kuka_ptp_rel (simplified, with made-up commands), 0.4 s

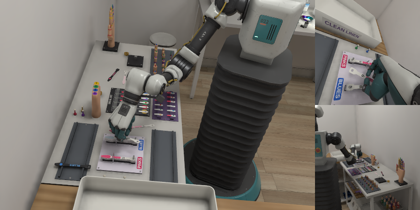R joints 27 21 87 18 -74 4, 574 -373 58, 0 0 -100, 100 -9 0, 0, tips 17 35 107, 19 55 107, 6 44 67, -10 41 60, -22 41 54. Torso joints 312. Base. Camera 1289 -60 854, -75 -21 -63, -36 93 11

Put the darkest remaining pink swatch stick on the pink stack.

PTP_REL {A1 13.74, A2 -1.98, A3 -20.95, A4 10.01, A5 3.67, A6 -24.62}
